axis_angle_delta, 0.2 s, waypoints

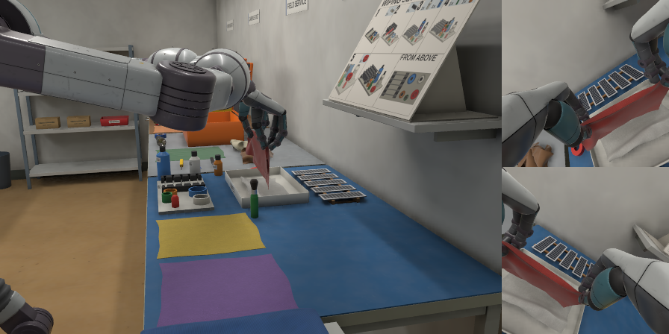R 787 225 180, 0 1 -100, 100 4 0, 0, tips 21 47 154, 30 66 156, 6 64 155. L 778 421 177, -1 0 -100, -100 -3 1, 0, tips 22 -47 152, 29 -66 154, 6 -67 154. Base. Camera 512 -1118 455, 16 96 -25, 99 -17 -2

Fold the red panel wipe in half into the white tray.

right position: -1.6 -0.1 -0.5; rotation: -0.95 -0.27 0.17 0.1; thumb: 0.1 1.3 -0.4; index: -0.1 -0.8 -0.4; middle: 0.0 -0.4 -0.1
left position: -1.6 0.0 -0.9; rotation: -0.35 -0.76 -0.55 0.1; gripper: 0.0; thumb: 0.0 -0.6 -0.2; index: 0.0 0.5 -0.2; middle: 0.0 0.1 0.0
base: 0.0 0.0 0.0
